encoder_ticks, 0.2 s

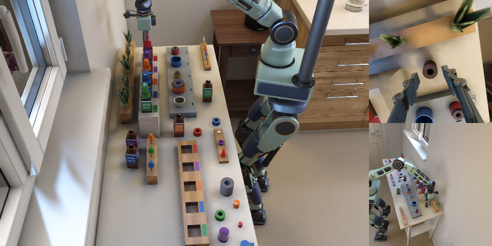R joints -6 52 -25 74 23 59 -39, 633 -83 88, 0 0 -100, 29 -96 0, 54. Torso joints 404. Base. Camera 106 1361 1067, 16 -70 -69, -97 -23 0
1975,2645,1768,2885,2308,2714,1609,54,404,0,0,2048

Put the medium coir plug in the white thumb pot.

1976,2657,1774,2890,2310,2697,1608,54,404,0,0,2048
